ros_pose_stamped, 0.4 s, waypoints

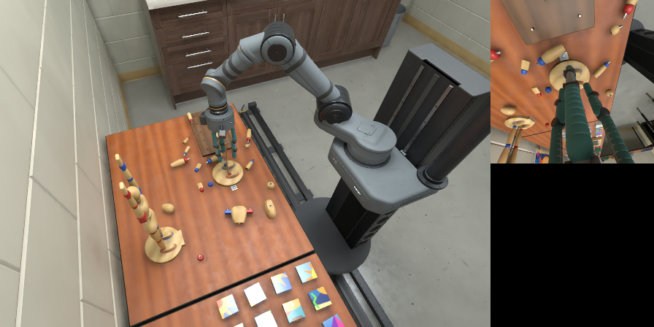R 482 -257 79, 0 20 -98, -87 -48 -9, 51. Base. Camera 668 411 920, -23 -56 -79, -93 37 0
pose: {position: {x: 0.4820, y: -0.2566, z: 0.0791}, orientation: {x: -0.859, y: 0.502, z: 0.050, w: 0.085}}
gripper: {position: 0.0510}
base: {forward: 0.0000, left: 0.0000, turn_left: 0.000}

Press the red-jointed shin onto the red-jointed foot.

pose: {position: {x: 0.4152, y: -0.3080, z: 0.0818}, orientation: {x: -0.728, y: 0.684, z: 0.033, w: 0.038}}
